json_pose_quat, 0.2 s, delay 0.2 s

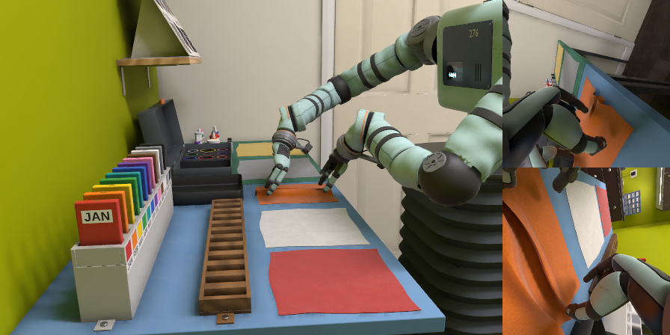R 507 -117 32, 50 -1 -87, 1 100 -1, 27, tips 13 13 105, 13 68 105, 5 37 62. L 366 -113 33, 50 0 -87, 1 100 0, 29, tips 13 -12 104, 13 -72 105, 5 -36 63. Base. Camera 596 888 345, -4 -97 -25, -100 5 -3
{"right": {"position": [0.507, -0.117, 0.032], "rotation": [0.257, 0.002, 0.966, -0.003], "gripper": 0.027, "thumb": [0.013, 0.013, 0.105], "index": [0.013, 0.068, 0.105], "middle": [0.005, 0.037, 0.062]}, "left": {"position": [0.366, -0.113, 0.033], "rotation": [0.260, 0.003, 0.966, -0.001], "gripper": 0.029, "thumb": [0.013, -0.012, 0.104], "index": [0.013, -0.072, 0.105], "middle": [0.005, -0.036, 0.063]}, "base": [0.000, 0.000, 0.000]}

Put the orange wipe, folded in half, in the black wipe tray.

{"right": {"position": [0.507, -0.108, 0.032], "gripper": 0.018, "thumb": [0.013, 0.019, 0.105], "index": [0.013, 0.060, 0.105], "middle": [0.005, 0.037, 0.063]}, "left": {"position": [0.366, -0.105, 0.032], "rotation": [0.259, 0.003, 0.966, 0.000], "gripper": 0.018, "thumb": [0.013, -0.019, 0.105], "index": [0.013, -0.061, 0.106]}}
